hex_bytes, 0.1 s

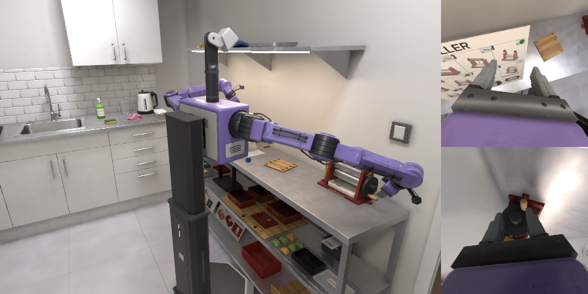R 694 590 1078, 7 69 72, -77 50 -40, 47. L 138 397 1799, 57 82 3, 6 0 -100, 72. Base. Camera 691, -1 33 94, 100 2 0

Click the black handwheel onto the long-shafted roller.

83F8276EE8008008007ED8008008008008008003B2800800800
